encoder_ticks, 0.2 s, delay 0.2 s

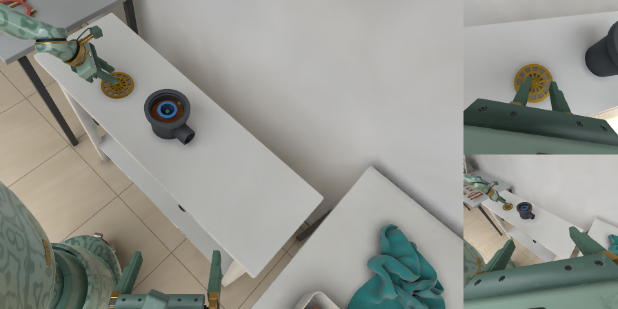R joints 71 70 -31 135 -97 73 -30, 407 -168 402, 43 73 -54, 90 -38 21, 110. L joints 66 98 -92 119 -140 35 35, 403 479 72, 55 0 -84, 0 -100 0, 36. Torso joints 317. Camera 396 -251 930, 26 37 -89, 92 -38 12
2853,2846,1697,3583,939,2882,1712,110,2798,3161,999,3400,456,2450,2451,36,317

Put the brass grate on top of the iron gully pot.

2853,2846,1696,3583,939,2882,1712,110,2790,3160,972,3383,418,2419,2505,36,317
